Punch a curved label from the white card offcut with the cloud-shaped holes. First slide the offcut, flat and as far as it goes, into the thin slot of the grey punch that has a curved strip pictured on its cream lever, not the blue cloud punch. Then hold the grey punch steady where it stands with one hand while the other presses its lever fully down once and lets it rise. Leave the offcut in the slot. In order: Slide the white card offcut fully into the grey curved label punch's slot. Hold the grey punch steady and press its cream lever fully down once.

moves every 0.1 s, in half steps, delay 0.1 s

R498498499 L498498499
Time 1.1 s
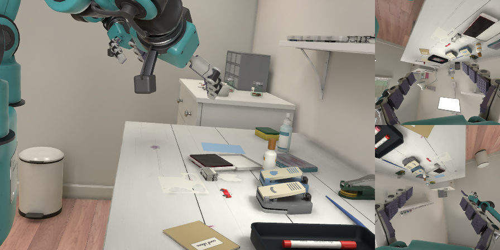C512 R499514425519549585411471537116e421421412 L463521558550562440562522575116e387422527

R498500499 L498500499
R498508499e503510499 L498508499e502512501
R497518501e500522500 L498518499e502524501
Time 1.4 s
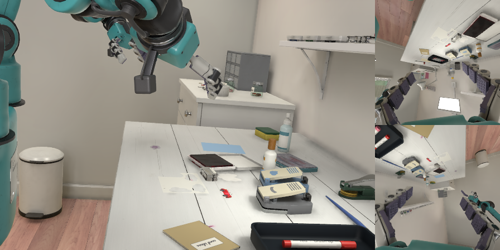C512 R499515425519549585411471537116e421421412 L463521558550562440562522575116e387422527

R497532501e499538502 L497532501e500538500
R497544501e500548500 L497544501e502548501
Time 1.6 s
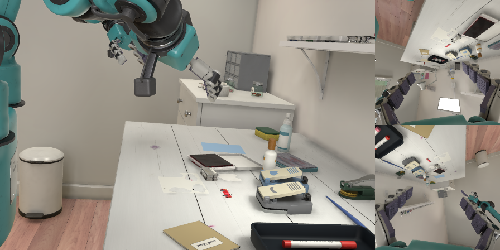C512 R499516425519549585411471537116e421422412 L463523558550562440562522575116e387423527

R498556499e507554495 L497556501e503556506
R498564499e511558492 L498564499e506558510
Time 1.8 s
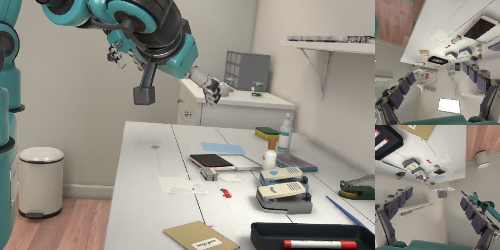C512 R499519425519549585411471537116e421426412 L463526558550562440562523575116e387427527

R498562499e510558494 L498562499e505558507
R498558499e506556497 L498558499e503556504
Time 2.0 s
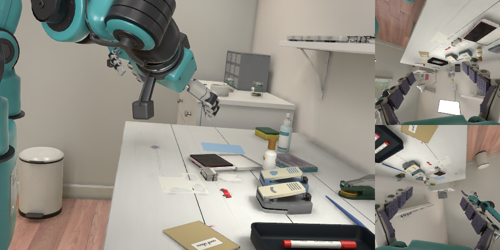C512 R499525425519549585411471537116e421430412 L463531558550562440562523575116e388432528

R496550498e500554500 L496550498e500554500
R496550498e500554500 L496550498e500554500
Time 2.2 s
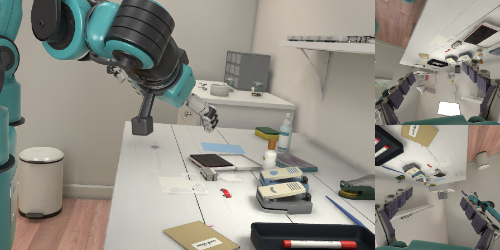C512 R499529425519549585411471537116e422435411 L463535558550562440562523575116e388436528

R498552499e500556500 L498552499e502556501
R498554499e503556499 L498554499e503558504
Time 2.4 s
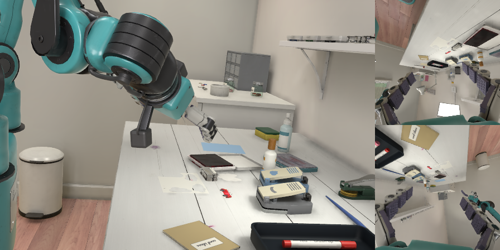C512 R499534425520549585411471537116e422439411 L463541558550562440562523575116e388440528

R498552499e500556500 L498552499e502556501
R497552501e500556500 L497552501e502556501
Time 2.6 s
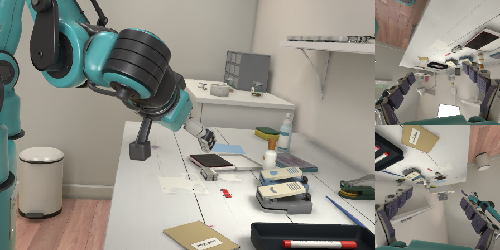C512 R499539425520549585411471537116e422444411 L463545558550562440562523575116e388445528

R497550501e499556502 L497550501e500556500
R497552501e500556500 L497552501e500556500
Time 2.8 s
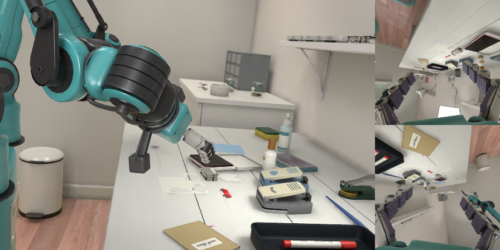C512 R499542425519549585411471537116e422448411 L463549558550562440562523575116e388449528

R498552499e500556500 L498552499e502556501
R498552499e501556498 L498552499e502556501
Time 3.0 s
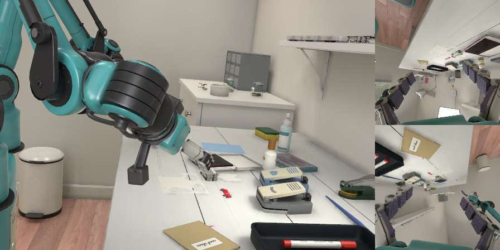C512 R499548425519549585411471537116e422453412 L463554558550562440562523575116e388454528

R498554499e503556499 L498554499e502556501
R498550499e500556500 L498550499e500556500
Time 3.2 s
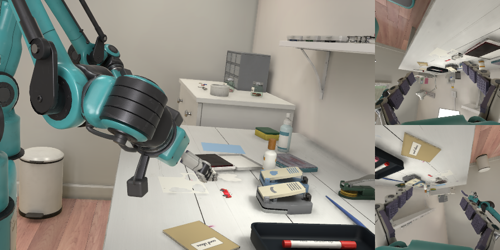C512 R499551425519549585411471537116e422457412 L463558558550562440562523575116e388459528

R498552499e500556500 L498552499e500556500
R498552499e500556500 L498552499e502556501
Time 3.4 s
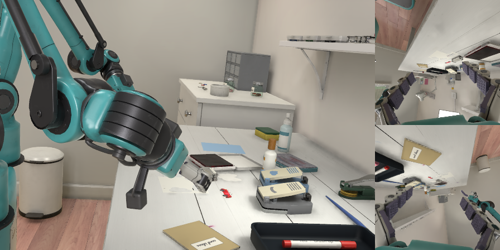C512 R499557425519549585411471537116e422462411 L463563558550562440562523575116e388463528

R498552499e503556499 L498554499e502556501
R498548499e496554503 L498548499e499554497
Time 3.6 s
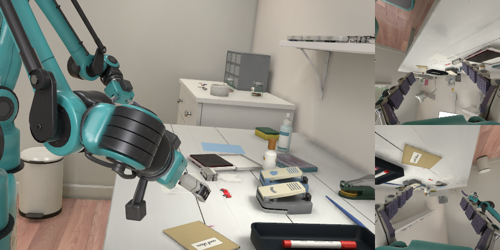C512 R499561425519549585411471537116e422466412 L463568558550562440562523575116e388468528

R497538501e492552507 L497538501e495552493
R497524501e492538507 L497524501e495538493
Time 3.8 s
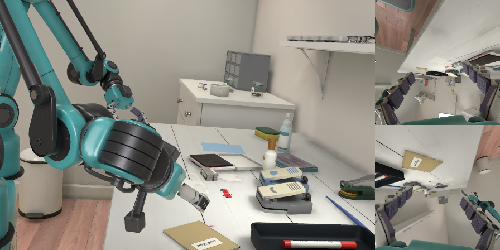C512 R499565425519549585411471537116e422471412 L463572558550562440562523575116e388472528

hold
R498502499
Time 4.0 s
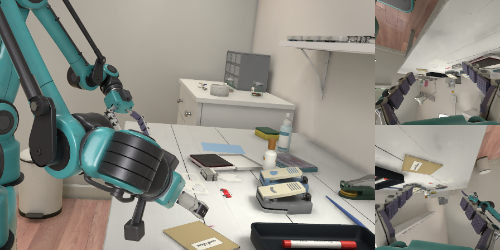C512 R499568425519549585411471537116e421475412 L463575558550562440562523575116e387476527

hold
hold
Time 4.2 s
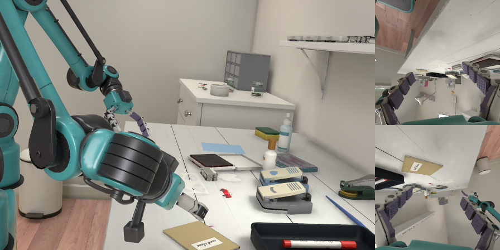C512 R499569425519549585411471537116e420475413 L463575558550562440562523575116e387477527

hold
hold
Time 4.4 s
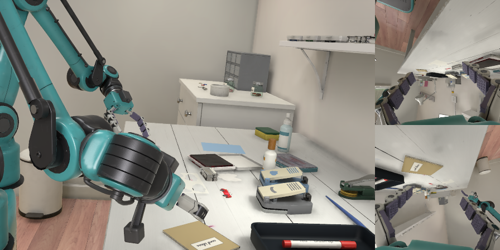C512 R499569425519549585411471537116e420475412 L463576558550562440562523575116e387477527

R498498512498500499495 L495498504505500496497
R497496530496500498481 L490498510507502490487
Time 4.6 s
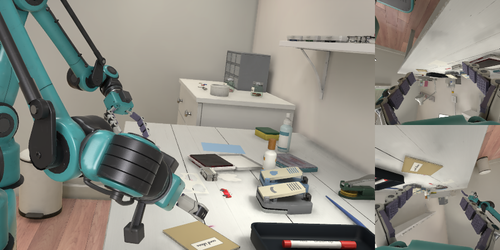C512 R499569425519549585411471537116e420475412 L463576558550562440562522575116e387477527

R496494562490500497500 L481498522516504483500
R496492588486500497467 L475500534522506476487
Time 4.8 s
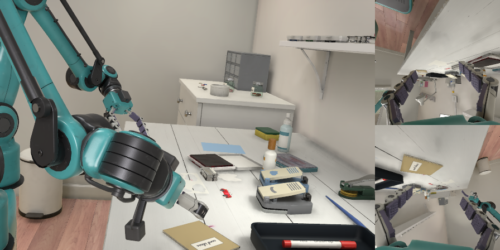C512 R499569427520550585411472537112e420475413 L462576559551562441563519575102e387477527

R493490610484500496500 L468500542529508468500
R494490622482500495486 L466500547532508465489
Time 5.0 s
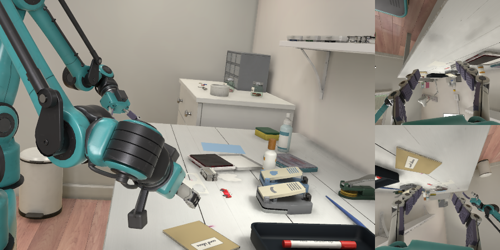C512 R499568435520553582411474538083e416474417 L461576562555563444565510575092e386476526

R493492623482500495500 L464500546533510463500
R495494624482500495483 L466500547534508466490
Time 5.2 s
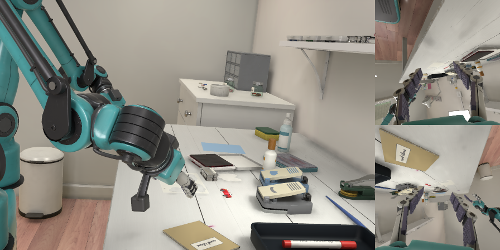C512 R499568445520557580411477539068e409473421 L458576565560562449568496574082e384476526

R495496624482500495500 L466502547534508466500
R495498624482500495486 L466502547534508466491
